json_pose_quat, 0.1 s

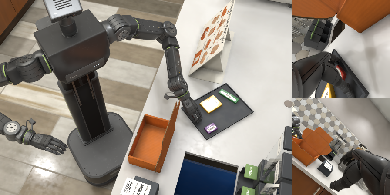R 364 -260 1102, 50 41 -76, 59 49 65, 62, tips 13 2 105, 18 76 105, 4 77 105, -10 77 102, -23 78 91. L 453 384 902, 10 33 -94, -98 20 -4, 81, tips 13 14 100, 17 -90 104, 3 -89 106, -11 -90 103, -24 -87 86. Base. Camera 1073 -237 2323, -49 28 -83, 54 84 -3
{"right": {"position": [0.364, -0.260, 1.102], "rotation": [0.147, 0.399, 0.850, 0.310], "gripper": 0.062, "thumb": [0.013, 0.002, 0.105], "index": [0.018, 0.076, 0.105], "middle": [0.004, 0.077, 0.105], "ring": [-0.010, 0.077, 0.102], "little": [-0.023, 0.078, 0.091]}, "left": {"position": [0.453, 0.384, 0.902], "rotation": [0.147, -0.627, 0.759, 0.097], "gripper": 0.081, "thumb": [0.013, 0.014, 0.100], "index": [0.017, -0.090, 0.104], "middle": [0.003, -0.089, 0.106], "ring": [-0.011, -0.090, 0.103], "little": [-0.024, -0.087, 0.086]}, "base": [0.000, 0.000, 0.000]}

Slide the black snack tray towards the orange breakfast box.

{"right": {"rotation": [0.147, 0.399, 0.850, 0.311], "ring": [-0.010, 0.078, 0.102]}, "left": {"position": [0.422, 0.365, 0.899], "rotation": [0.147, -0.574, 0.801, 0.089], "gripper": 0.076, "thumb": [0.012, 0.013, 0.101], "index": [0.020, -0.084, 0.106], "middle": [0.003, -0.090, 0.106], "little": [-0.024, -0.088, 0.086]}, "base": [0.000, 0.000, 0.001]}
